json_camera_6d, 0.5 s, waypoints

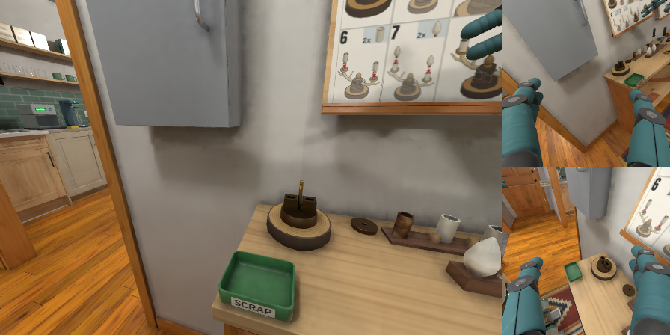R 194 -116 117, -70 21 68, 63 -25 73, 126, tips 0 -75 146, 12 74 147, -12 74 147. L -411 -97 56, 65 -3 76, 63 59 -51, 126, tips 0 75 145, 12 -74 147, -12 -74 147. Base. Head 15 18. Camera 1080, 0 -95 -31
{"right": {"position": [0.194, -0.116, 0.117], "rotation": [-0.325, -0.945, -0.048, 0.631, -0.254, 0.733], "gripper": 0.126, "thumb": [0.000, -0.075, 0.146], "index": [0.012, 0.074, 0.147], "middle": [-0.012, 0.074, 0.147]}, "left": {"position": [-0.411, -0.097, 0.056], "rotation": [0.435, -0.804, -0.405, 0.626, 0.593, -0.506], "gripper": 0.126, "thumb": [0.000, 0.075, 0.145], "index": [0.012, -0.074, 0.147], "middle": [-0.012, -0.074, 0.147]}, "base": [0.000, 0.000, 0.000], "head": [0.268, 0.314]}

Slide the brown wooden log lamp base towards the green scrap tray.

{"right": {"position": [0.195, -0.116, 0.116], "rotation": [-0.324, -0.945, -0.048, 0.631, -0.254, 0.733], "gripper": 0.126, "thumb": [0.000, -0.075, 0.146], "index": [0.012, 0.074, 0.147], "middle": [-0.012, 0.074, 0.147]}, "left": {"position": [-0.410, -0.097, 0.055], "rotation": [0.435, -0.804, -0.405, 0.626, 0.594, -0.506], "gripper": 0.126, "thumb": [0.000, 0.075, 0.145], "index": [0.012, -0.074, 0.147], "middle": [-0.012, -0.074, 0.147]}, "base": [0.003, 0.019, 0.006], "head": [0.268, 0.314]}
